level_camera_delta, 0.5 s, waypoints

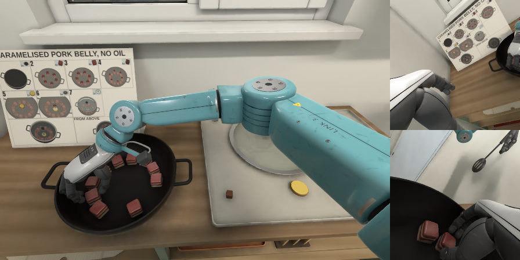R -253 399 220, -18 98 -11, -83 -21 -52, 30, tips 15 23 125, 21 68 126, 4 69 125. L -413 173 15, 0 100 0, 43 0 -90, 96, tips 15 12 123, 21 -106 124, 4 -106 125. Base. Head -26 42. Camera 436, 0 66 75, 100 0 0

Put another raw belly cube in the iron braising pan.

R515449517500505500506t500498500i500506500m500504500 L500500500 E501500
